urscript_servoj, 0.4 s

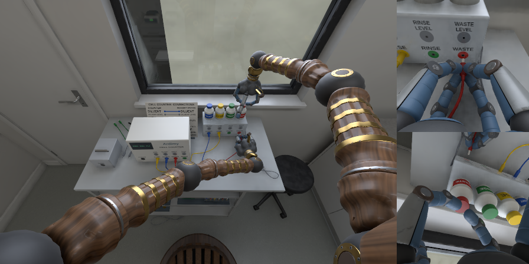R joints 26 91 -111 50 106 -73 -44, 895 -289 1083, 0 4 -100, 43 90 3, 13, tips 0 -16 163, 146 0 157, 0 17 163, -146 0 158. L joints -29 48 -77 39 -21 -65 -116, 771 -291 881, 91 2 -41, 31 -68 67, 10, tips 0 15 178, 14 0 178, 1 -14 178, -15 1 178. Torso joints 505. Base. Head 0 50. Camera 118 -3 1744, 64 0 -77, 0 -100 0
servoj([0.4586, 1.5807, -1.9395, 0.8648, 1.8539, -1.2796, -0.7672]) # right
rq_move(237) # right
set_thumb([0.000, -0.016, 0.163]) # right
set_index([0.146, 0.000, 0.157]) # right
set_middle([0.000, 0.017, 0.163]) # right
set_ring([-0.146, 0.000, 0.158]) # right
servoj([-0.4996, 0.8427, -1.3469, 0.6879, -0.3652, -1.1392, -2.0279]) # left
rq_move(242) # left
set_thumb([0.000, 0.015, 0.178]) # left
set_index([0.014, 0.000, 0.178]) # left
set_middle([0.001, -0.014, 0.178]) # left
set_ring([-0.015, 0.001, 0.178]) # left
set_torso([0.505])
set_base([0.000, 0.000, 0.0000])
set_head([0.0014, 0.8743])

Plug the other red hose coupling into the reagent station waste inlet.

servoj([0.4612, 1.5744, -1.9413, 0.8708, 1.8445, -1.2683, -0.7613]) # right
set_thumb([0.000, -0.017, 0.163]) # right
set_index([0.145, 0.000, 0.158]) # right
servoj([-0.5149, 0.8424, -1.3438, 0.6516, -0.3634, -1.1099, -2.0109]) # left
rq_move(255) # left
set_thumb([0.000, 0.005, 0.173]) # left
set_index([0.001, 0.000, 0.170]) # left
set_middle([0.000, -0.001, 0.170]) # left
set_ring([-0.001, 0.000, 0.170]) # left
set_base([0.000, 0.000, 0.0001])
